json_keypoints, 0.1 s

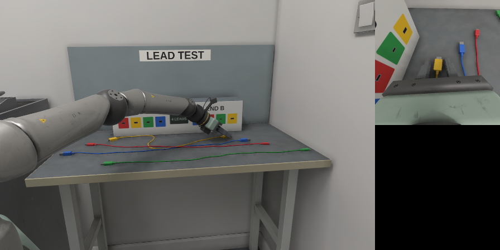R 906 20 20, 67 -45 -59, -56 -83 0, 37. Camera 13 -432 334, 78 57 -27, 59 -81 -2
{"arm": {"points": [826.3, 74.4, 90.5, 922.3, 43.5, 19.5, 890.6, -3.3, 19.6]}}

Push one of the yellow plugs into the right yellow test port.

{"arm": {"points": [825.6, 74.4, 88.0, 921.8, 44.0, 17.2, 890.4, -3.0, 17.3]}}
